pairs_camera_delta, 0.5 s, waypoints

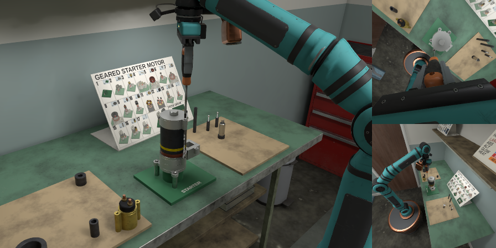R 3 -154 909, -3 90 43, -13 -43 89, 31. Base. Camera 654, 4 -90 -44

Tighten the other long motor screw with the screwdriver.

position x=+0 y=-1 z=+0 rotation rx=+1.8 ry=-55.3 rz=-26.3 grip=-10 | base forward=+0 left=+0 turn_left=+0.0
